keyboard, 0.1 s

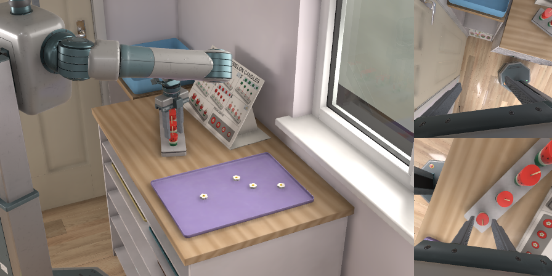R -143 1158 2042, 0 100 0, 74 0 67, 51. L -746 804 2424, 0 100 0, 73 0 -69, 128. Base. Camera 1238, -1 50 86, 100 1 0

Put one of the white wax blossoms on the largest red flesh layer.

R> d13 f1 s12 e3 x3
